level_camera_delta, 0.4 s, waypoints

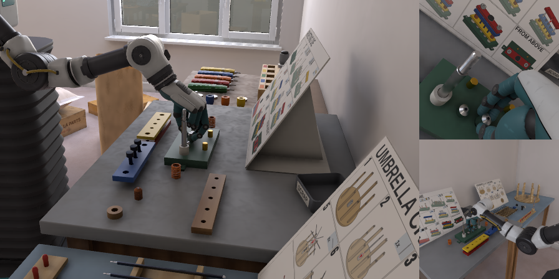R -37 391 936, -1 100 1, 99 1 -16, 8, tips 16 36 124, 24 58 125, 7 59 125, -10 42 56, -22 42 51. Base. Camera 1232, 1 40 92, 100 -3 0

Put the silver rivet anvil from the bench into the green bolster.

R500506501500500500492t501511497i499494497m499494498r501499501l501499501 B500501500
